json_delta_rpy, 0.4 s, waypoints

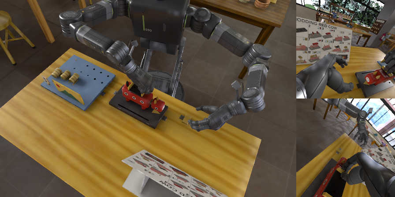R 497 64 146, 1 4 -100, 15 99 4, 1, tips 16 38 124, 23 54 125, 7 53 125, -10 42 56, -22 42 51. L 567 303 155, -18 -77 -61, -98 22 1, 58, tips 15 -10 124, 24 -83 125, 6 -83 125, -10 -40 66, -22 -39 60. Base. Camera 1017 228 900, -53 -15 -83, -29 96 1

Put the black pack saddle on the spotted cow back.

{"right": {"position": {"x": 0.0, "y": 0.0, "z": -4.0}, "rotation": {"roll": 0.0, "pitch": 0.0, "yaw": -0.1}, "grip": 0.00, "thumb": {"thumb_x": 1.8, "thumb_y": 16.1, "thumb_z": -5.9}, "index": {"index_x": -1.7, "index_y": -8.0, "index_z": -3.0}, "middle": {"middle_x": -1.0, "middle_y": -8.7, "middle_z": -4.2}, "ring": {"ring_x": 0.5, "ring_y": -1.2, "ring_z": 1.1}, "little": {"little_x": 0.7, "little_y": -0.9, "little_z": 0.7}}, "left": {"position": {"x": -0.3, "y": -0.3, "z": 0.4}, "rotation": {"roll": 0.4, "pitch": -0.1, "yaw": -0.4}, "thumb": {"thumb_x": -0.2, "thumb_y": -0.6, "thumb_z": 0.0}, "index": {"index_x": 0.0, "index_y": -0.2, "index_z": 0.0}, "middle": {"middle_x": 0.0, "middle_y": -0.1, "middle_z": 0.0}, "ring": {"ring_x": -0.1, "ring_y": 0.7, "ring_z": -1.4}, "little": {"little_x": 0.1, "little_y": 0.6, "little_z": 0.2}}, "base": {"forward": 0.9, "left": 0.1, "turn_left": 0.0}}
